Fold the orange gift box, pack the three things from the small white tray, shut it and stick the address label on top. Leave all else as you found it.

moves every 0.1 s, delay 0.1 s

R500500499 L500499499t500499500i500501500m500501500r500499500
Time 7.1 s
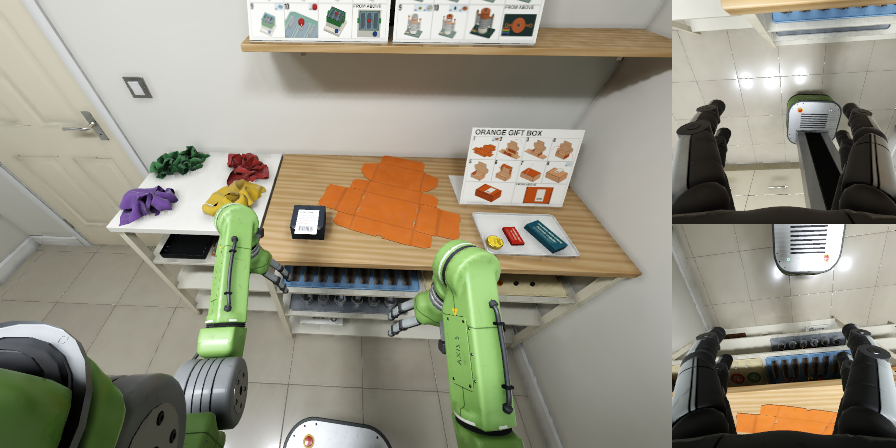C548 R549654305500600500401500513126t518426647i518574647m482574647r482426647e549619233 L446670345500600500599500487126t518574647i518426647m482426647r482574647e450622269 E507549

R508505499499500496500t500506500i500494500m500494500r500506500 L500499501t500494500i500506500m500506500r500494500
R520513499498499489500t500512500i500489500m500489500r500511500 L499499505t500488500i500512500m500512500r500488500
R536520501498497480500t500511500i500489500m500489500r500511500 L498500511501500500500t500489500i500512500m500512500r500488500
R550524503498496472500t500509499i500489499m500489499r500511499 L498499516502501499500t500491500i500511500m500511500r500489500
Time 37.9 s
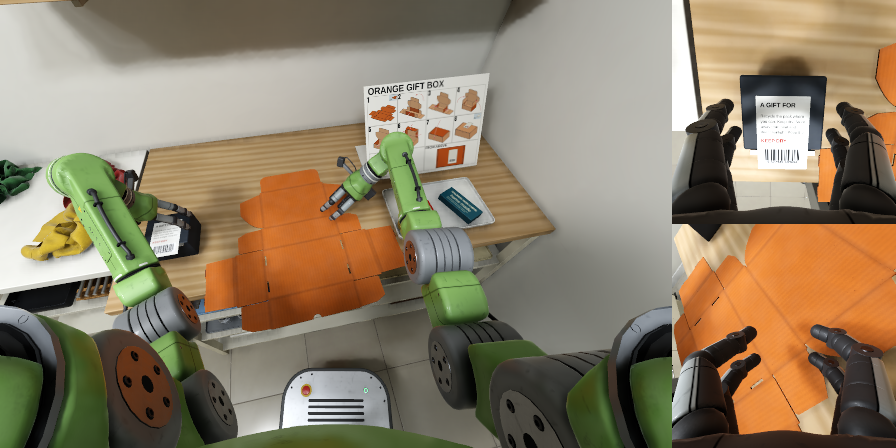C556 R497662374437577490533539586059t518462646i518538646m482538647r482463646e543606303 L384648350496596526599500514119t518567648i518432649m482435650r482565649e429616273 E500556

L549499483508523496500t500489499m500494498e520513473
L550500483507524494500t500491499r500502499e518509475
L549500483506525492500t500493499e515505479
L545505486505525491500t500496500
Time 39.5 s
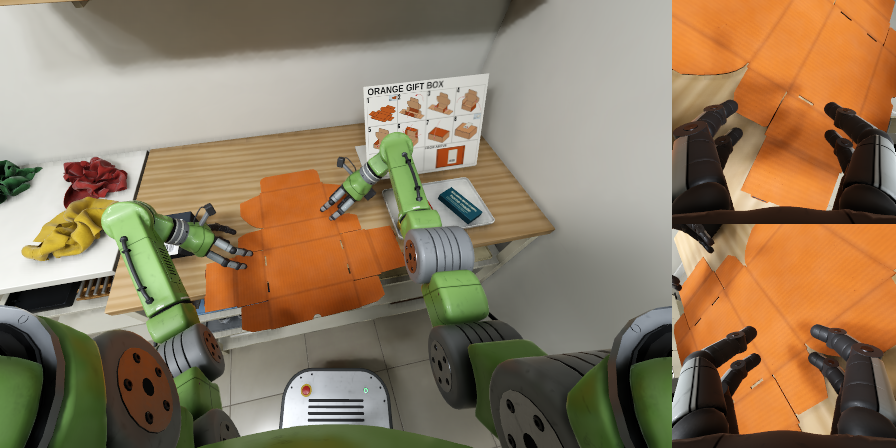C556 R497662374437577490533539586059t518462646i518538646m482538647r482463646e543606303 L430663339555581519562475425093t518552647i518443647m482443647r482557647e437624263 E500556

L499500500i500512500m500513500r500487500
Li500512500m500513500r500487500
Lt500498500i500512500m500512500r500488500
Lt500496500i500512500m500512500r500488500
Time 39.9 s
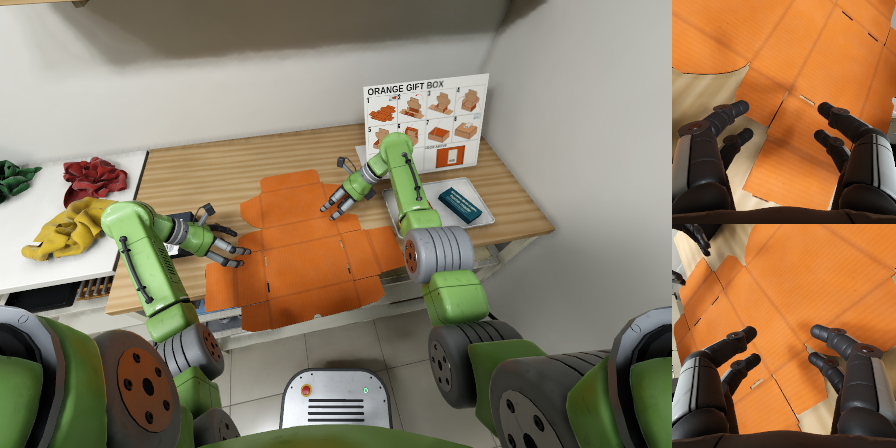C556 R497662374437577490533539586059t518462646i518538646m482538647r482463646e543606303 L430664339555581519562475425073t518545647i518456647m482458646r482543646e437624263 E500556

Lt500494500i500511500m500505500r500494500
Lt500492500i500505500m500505500r500495500
Lt500490500i500504500m500504500r500496500
Lt500485497i500522494m500523494r500477494
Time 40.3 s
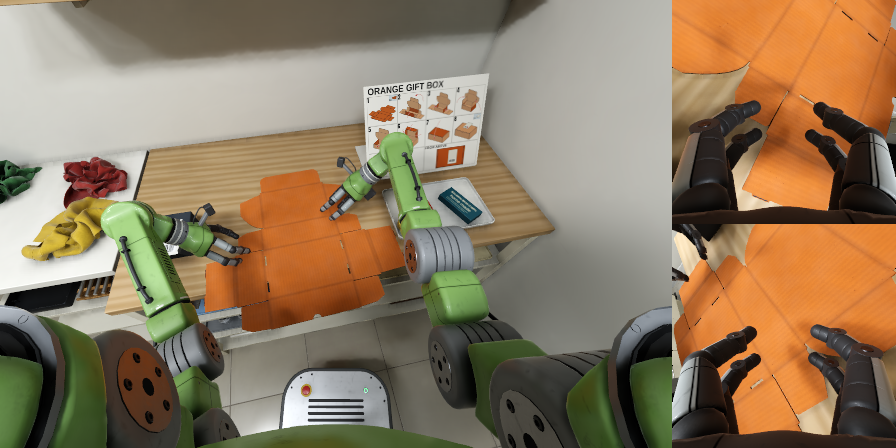C556 R497662374437577490533539586059t518462646i518538646m482538647r482463646e543606303 L430664339555581519562475425055t518538647i518467647m482466647r482534647e437624263 E500556

Lt500499500i500502500m500501500r500499500
Lt500499500m500498501r500502501
R501499499 L501499499t500503501
R503499500 L502500501m500496501 B499499502
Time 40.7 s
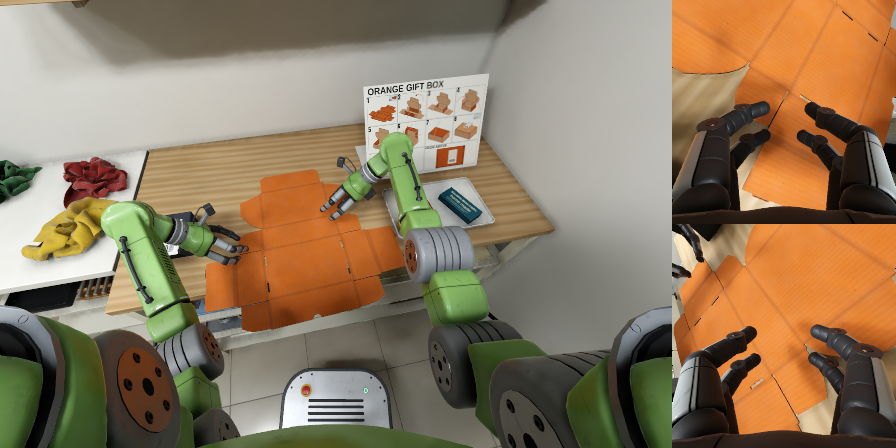C556 R497662374437577490533539586059t518462646i518538646m482538647r482463646e543606303 L430664339555581519562475425044t518532646i518472646m482471646r482529646e437624263 E500556

R504499500500501500500 L503500502500501500500 B499499504
R505499500 L504499503m500499500 B499499506
R507499500500502500500 L505498504500502500500 B498498508
R508500501500502500500 L505499506500502500500 B497497510
